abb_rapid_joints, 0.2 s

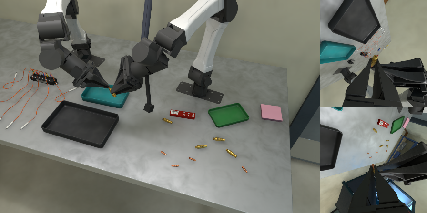R joints 34 29 63 61 46 2, 358 49 192, -13 76 -64, -64 43 64, 5. L joints 21 -17 124 27 48 -97, 371 92 188, 26 -81 -52, 55 -32 77, 11. Camera 861 480 763, -62 -29 -73, -42 91 0
T_ROB_R: MoveAbsJ [34.3,29.0,63.3,61.2,45.6,1.5], vmax, fine, tool0;
T_ROB_R: g_MoveTo 4.7;
T_ROB_L: MoveAbsJ [21.4,-16.6,123.6,27.1,48.4,-97.1], vmax, fine, tool0;
T_ROB_L: g_MoveTo 10.7;

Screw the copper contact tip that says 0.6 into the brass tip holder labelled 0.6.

T_ROB_R: MoveAbsJ [31.4,31.3,65.2,59.3,35.2,4.8], vmax, fine, tool0;
T_ROB_R: g_MoveTo 1.6;
T_ROB_L: g_MoveTo 6.1;
